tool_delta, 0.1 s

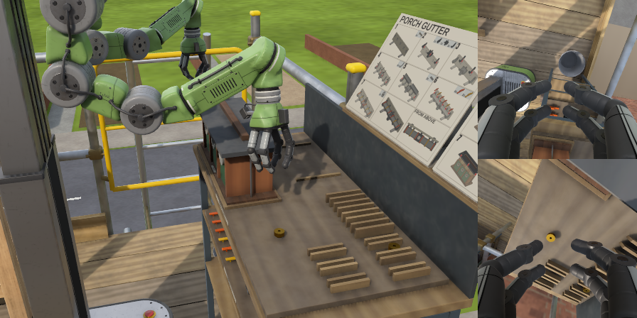R 69 508 1036, 6 97 -22, 69 12 72, 35, tips 18 -25 147, 18 25 146, -18 25 147, -18 -24 147. L -179 497 1789, -1 100 0, 92 1 40, 15, tips 18 15 146, 18 -15 146, -18 -16 146, -18 15 147. Base. Camera 685, -1 43 90, 100 2 0

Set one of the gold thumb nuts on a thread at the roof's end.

R489489524504503538501t500500500i500500500m500500500r500500500 L499500500500500500500t500500500i500500500m500500500r500500500 B500500500
